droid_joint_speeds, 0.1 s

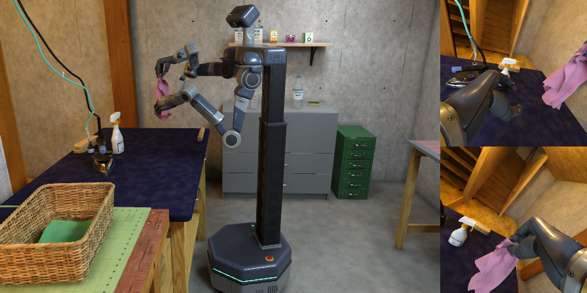R joints 44 88 -58 121 38 -111 69, 495 -211 1273, 38 -13 -91, 86 -30 41, 0, tips 14 38 125, 22 50 125, 4 50 126, -13 47 122, -28 49 109. L joints 4 20 -17 114 37 -74 41, 474 -28 1128, -1 -81 -58, -100 5 -5, 35, tips 15 -22 124, 21 -72 125, 4 -72 125, -13 -73 122, -28 -74 110. Torso joints 681. Base. Camera 516 1797 1511, -17 -93 -32, -98 18 0

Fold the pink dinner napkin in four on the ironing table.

[-0.02, 0.22, -0.17, -0.12, 0.10, -0.16, 0.36, 1.00, 0.000, 0.000, 0.000, 0.000, 0.000, 0.000, 0.000, 0.000, 0.000, 0.000, 0.000, 0.000, 0.000, 0.000, 0.000, -0.37, -0.33, -0.10, 0.04, -0.41, 0.82, 0.58, 0.67, 0.000, -0.024, 0.000, 0.000, 0.013, 0.000, 0.000, 0.000, 0.000, 0.000, 0.000, 0.000, 0.000, 0.000, 0.000, 0.000, 0.000, 0.000, 0.00]
